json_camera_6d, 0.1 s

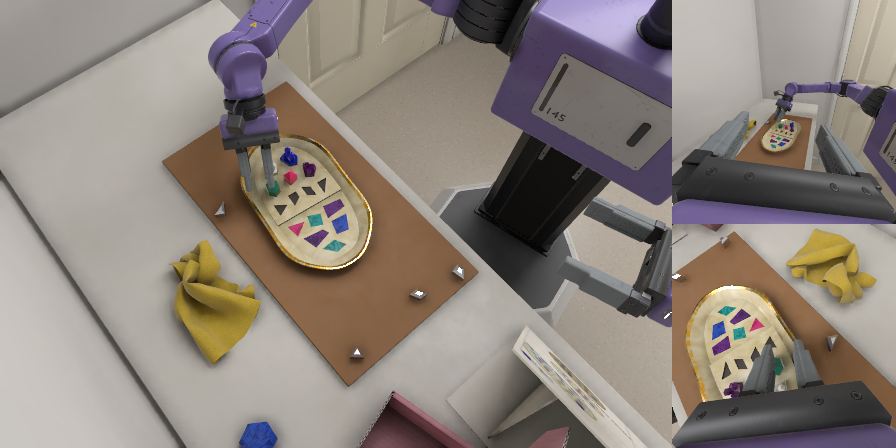R -136 -77 976, 10 88 46, -98 16 -8, 28. L 296 17 649, -84 -46 28, 54 -67 52, 94. Camera 928, 1 -42 -91
{"right": {"position": [-0.136, -0.077, 0.976], "rotation": [0.142, 0.445, -0.884, -0.984, 0.158, -0.079], "gripper": 0.028}, "left": {"position": [0.296, 0.017, 0.649], "rotation": [0.050, -0.588, -0.807, 0.538, -0.665, 0.518], "gripper": 0.094}}

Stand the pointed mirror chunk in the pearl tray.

{"right": {"position": [-0.161, -0.072, 0.971], "rotation": [-0.073, 0.629, -0.774, -0.996, -0.083, 0.026], "gripper": 0.028}, "left": {"position": [0.295, 0.017, 0.649], "rotation": [0.050, -0.588, -0.808, 0.538, -0.666, 0.518], "gripper": 0.094}}
